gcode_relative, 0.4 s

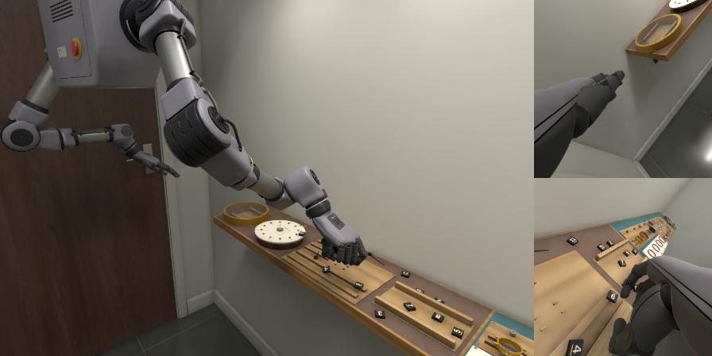R 211 -618 58, 1 -2 -100, -3 -100 2, 17, tips 15 25 109, 23 68 110, 5 44 75, -11 40 66, -27 38 59. L 241 239 108, 0 0 -100, -82 57 -1, 29, tips 56 -104 75, 30 -143 96, 5 -153 102, -20 -145 97, -44 -123 85. Base. Camera -418 -856 466, 77 58 -28, 60 -80 0

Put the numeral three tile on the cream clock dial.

T1 G91 G1 X-38.0 Y-88.3 Z-12.7 A-0.3 B-0.3 C-0.7 S16.6
T2 G91 G1 X0.0 Y0.0 Z0.0 A0.0 B0.0 C0.0 S28.8
